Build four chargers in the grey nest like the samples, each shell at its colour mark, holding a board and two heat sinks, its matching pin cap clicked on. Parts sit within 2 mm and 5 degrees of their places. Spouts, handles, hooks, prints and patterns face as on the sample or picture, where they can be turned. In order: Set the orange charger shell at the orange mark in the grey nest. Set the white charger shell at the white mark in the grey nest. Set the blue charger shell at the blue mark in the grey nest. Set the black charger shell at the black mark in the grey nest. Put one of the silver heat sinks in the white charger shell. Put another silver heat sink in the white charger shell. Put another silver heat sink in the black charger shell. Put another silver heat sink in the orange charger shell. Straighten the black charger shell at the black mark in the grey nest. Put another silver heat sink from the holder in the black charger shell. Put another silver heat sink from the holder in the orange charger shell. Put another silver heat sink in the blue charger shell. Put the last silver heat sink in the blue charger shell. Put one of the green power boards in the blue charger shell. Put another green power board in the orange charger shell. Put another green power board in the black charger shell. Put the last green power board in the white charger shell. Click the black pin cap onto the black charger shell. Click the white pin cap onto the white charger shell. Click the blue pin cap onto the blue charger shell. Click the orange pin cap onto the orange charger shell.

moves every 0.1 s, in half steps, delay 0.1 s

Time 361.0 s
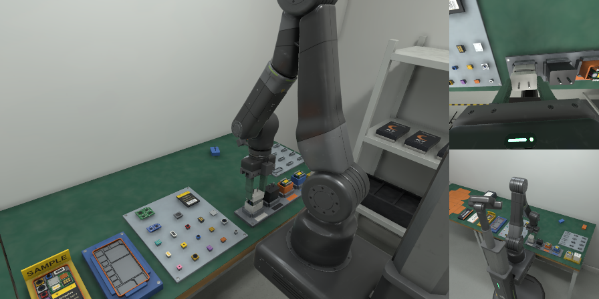C529 R534643433502599485575509566051e542497412

R500502496
R501500493503500501500
R500502496510500502500
R501504497516500501500
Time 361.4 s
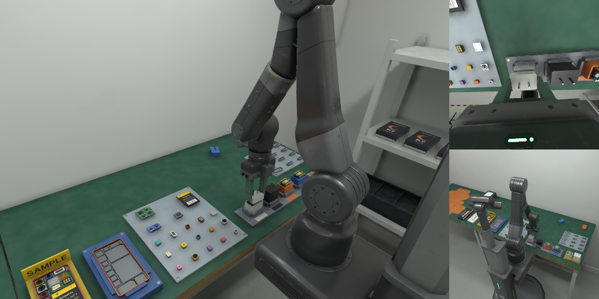C529 R534644433501599487575508566051e541498413

R502504499519500502500
R501504502519500502500
R501506502512500501500
R500508500
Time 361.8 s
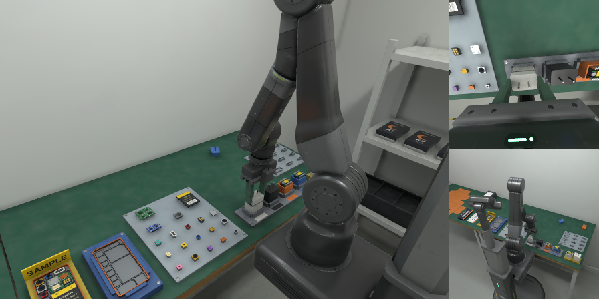C529 R534645433500600500575500566051e539497409

hold
hold
hold
R500508500
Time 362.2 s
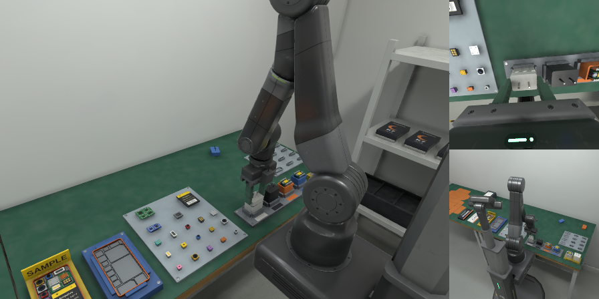C529 R534646433500600501575500566051e537498410

R500516500
R502520499
R500524500
R500526500500500500500
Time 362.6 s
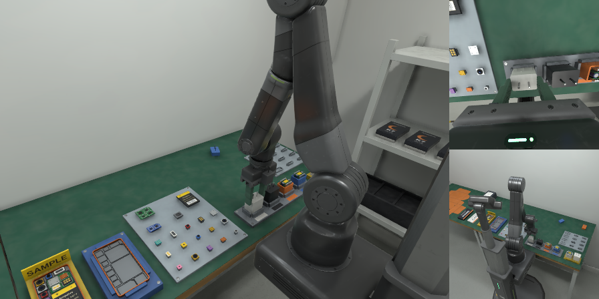C529 R534647433500600501575500566051e536498411

R500524500
R500516500
R500508500
R500498500
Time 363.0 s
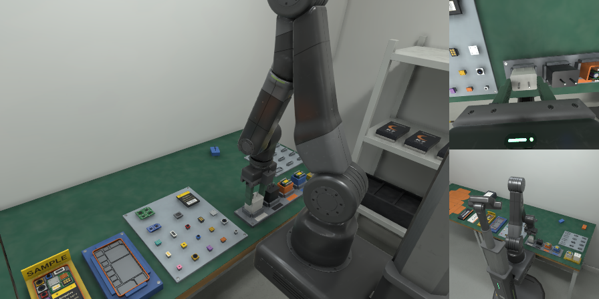C529 R534647433500600501575500566051e536498411

R500490500
R502490499
hold
hold
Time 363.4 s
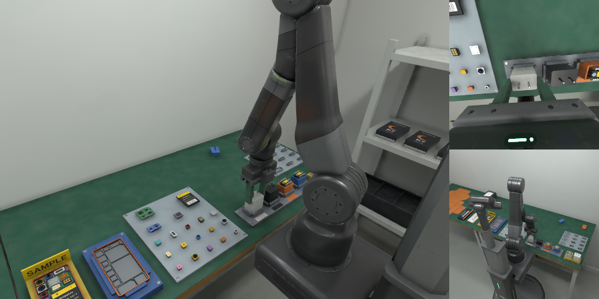C529 R534646433500600501575500566051e538498409

hold
R500504500
R500508500500500500512
hold
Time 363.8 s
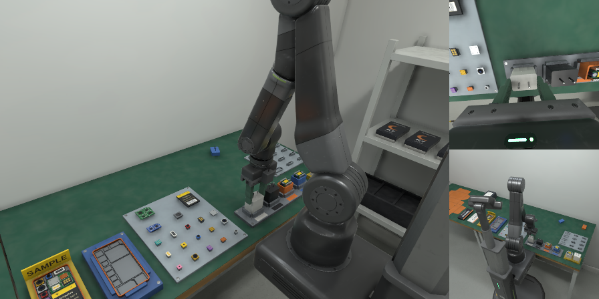C529 R534646433500600501575500566051e538498410

hold
hold
R500498500
R500488500
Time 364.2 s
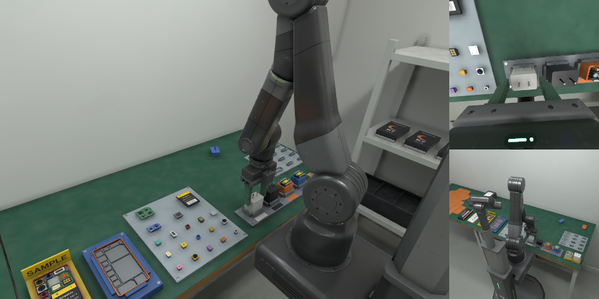C529 R534647433500600501575500566063e537498410

R500474500
R500454500
R499442507500496500505
R490452536500488500500
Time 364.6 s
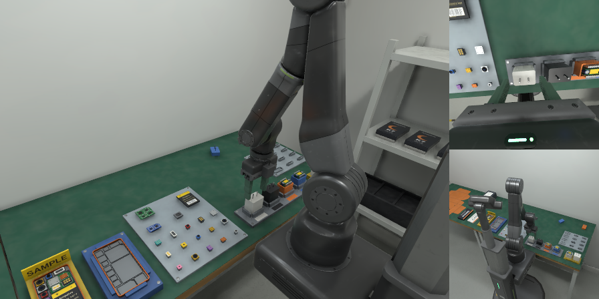C529 R534639433500600501574500567063e544495405

R478472566500478500500
R469492588500472500500
R466504596500468500500
R465510599499468498500
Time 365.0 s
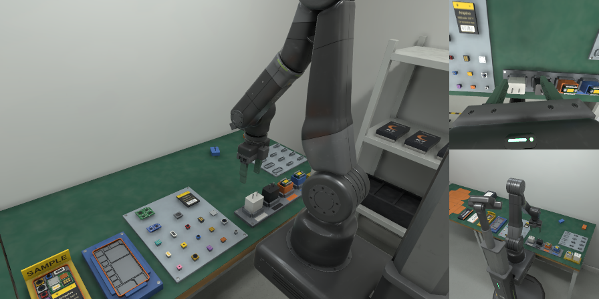C529 R529634448499600500562500579068e549494405

R465510599502468499500
R465512599502468499500
R467512598500468500500
R467512598500468500500
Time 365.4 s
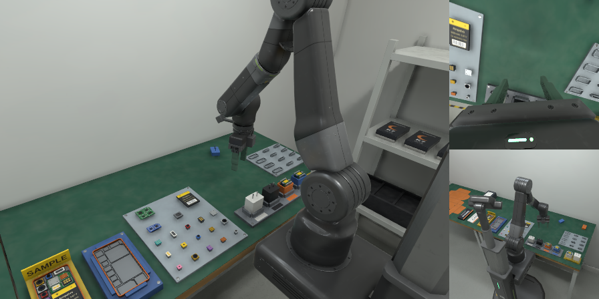C529 R521637470500600500541500591068e541500420

R467512598503468501500
R467512598503468501500
R466512596500468500500
R466512596500468500500
